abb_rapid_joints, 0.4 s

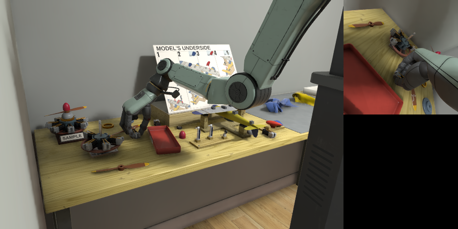R joints -27 16 82 34 -82 -78, 503 350 824, 14 3 -99, -22 97 0, 15, tips 20 41 148, 31 75 150, 9 74 150, -14 49 74. Torso joints 706. Camera -414 446 1196, 92 -23 -31, -24 -97 2
MoveAbsJ [-27.4,16.3,82.2,34.1,-82.0,-78.0], vmax, fine, tool0;
g_MoveTo 14.5;
Set_thumb [19.8,40.8,148.4];
Set_index [30.6,74.9,149.9];
Set_middle [8.6,73.8,149.6];
Set_ring [-13.6,48.9,73.9];
Set_torso [705.9];

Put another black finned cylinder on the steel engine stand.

MoveAbsJ [-27.6,16.1,84.4,33.9,-82.9,-76.2], vmax, fine, tool0;
g_MoveTo 0.1;
Set_thumb [23.6,76.0,132.4];
Set_index [27.6,56.0,142.9];
Set_middle [7.2,55.8,141.5];
Set_ring [-13.6,50.3,69.4];
